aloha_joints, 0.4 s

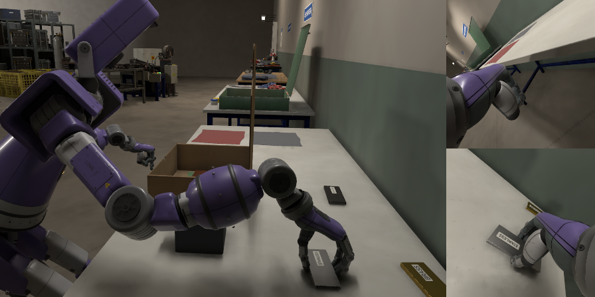R joints 76 43 -11 71 38 -73 6, 644 -452 815, 1 0 -100, 98 -19 1, 45, tips 16 16 124, 21 75 125, 4 76 125, -12 75 122. L joints -17 18 48 137 26 -52 24, 274 476 752, 21 14 -97, -80 -55 -25, 0, tips 21 -44 80, 18 -48 125, 6 -44 75, -10 -40 66. Torso joints 318. Base. Camera 314 -1129 1251, 16 95 -25, 99 -17 1
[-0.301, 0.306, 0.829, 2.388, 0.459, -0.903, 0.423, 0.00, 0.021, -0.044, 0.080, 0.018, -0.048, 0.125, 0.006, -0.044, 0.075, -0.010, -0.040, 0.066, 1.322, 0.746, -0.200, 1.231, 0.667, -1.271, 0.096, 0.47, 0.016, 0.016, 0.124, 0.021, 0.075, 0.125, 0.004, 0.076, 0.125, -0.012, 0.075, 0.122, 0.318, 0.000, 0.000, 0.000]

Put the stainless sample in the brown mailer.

[-0.302, 0.306, 0.829, 2.387, 0.460, -0.903, 0.422, 0.00, 0.021, -0.044, 0.080, 0.018, -0.048, 0.125, 0.007, -0.043, 0.075, -0.010, -0.040, 0.067, 1.366, 0.770, -0.194, 1.285, 0.680, -1.361, 0.113, 0.31, 0.017, 0.036, 0.120, 0.021, 0.063, 0.123, 0.004, 0.070, 0.124, -0.013, 0.072, 0.121, 0.318, 0.000, 0.000, 0.000]
